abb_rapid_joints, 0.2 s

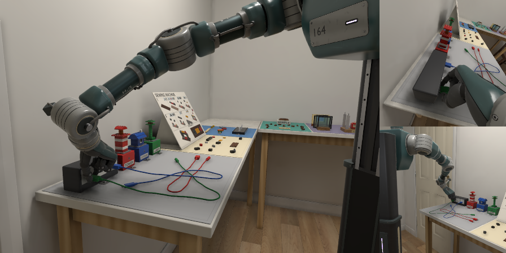R joints 72 16 -114 45 -111 90 -3, 614 -263 44, 27 -25 -93, -66 -75 1, 3, tips 3 37 121, 16 66 126, 7 45 63, -10 43 56, -22 42 51. Torso joints 827. Base. Camera 524 428 281, -27 -95 -15, -96 27 1
MoveAbsJ [71.5,16.3,-113.7,44.9,-110.6,90.3,-2.6], vmax, fine, tool0;
g_MoveTo 3.3;
Set_thumb [3.1,37.0,120.9];
Set_index [15.7,65.9,125.7];
Set_middle [6.9,44.7,63.2];
Set_ring [-10.2,43.0,55.8];
Set_little [-21.9,41.8,51.1];
Set_torso [827.3];
Set_base [0.0,0.0,0.0];

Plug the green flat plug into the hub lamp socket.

MoveAbsJ [72.5,18.6,-114.8,51.5,-112.3,89.6,-1.6], vmax, fine, tool0;
g_MoveTo 10.8;
Set_thumb [10.1,29.0,123.9];
Set_index [15.4,68.6,126.2];
Set_middle [6.9,43.7,69.2];
Set_ring [-10.2,42.0,57.8];
Set_little [-21.9,41.8,54.1];
Set_base [-0.2,0.0,0.0];
